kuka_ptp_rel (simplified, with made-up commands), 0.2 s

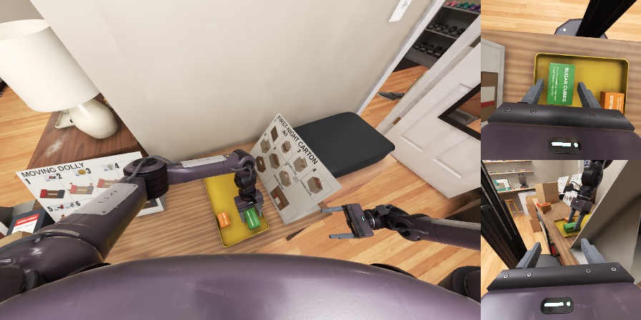R joints 65 77 -135 80 16 79 -143, 286 -329 131, -3 98 -21, 100 3 0, 80. L joints 58 6 -94 68 -75 -3 170, 337 -49 40, -39 -14 -91, -35 94 0, 68. Torso joints 799. Base. Head 0 54. Camera 128 -3 750, 58 0 -81, 0 -100 0

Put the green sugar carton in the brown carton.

L: PTP_REL {A1 -0.82, A2 -0.53, A3 -0.46, A4 -0.94, A5 0.83, A6 -0.39, A7 -0.48}
